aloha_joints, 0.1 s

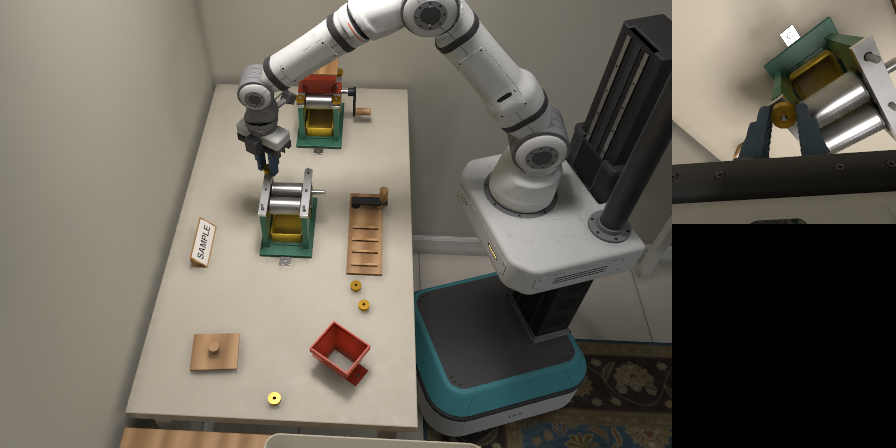R joints 18 35 93 -1 53 121, 604 -190 145, -1 0 -100, -66 75 1, 24. Torso joints 482. Base. Camera 711 799 1142, -16 -61 -77, -96 26 -1
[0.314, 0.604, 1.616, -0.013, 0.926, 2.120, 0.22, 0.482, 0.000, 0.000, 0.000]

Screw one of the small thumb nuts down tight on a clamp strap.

[0.314, 0.605, 1.616, -0.017, 0.925, 2.594, 0.00, 0.482, 0.000, 0.000, 0.000]
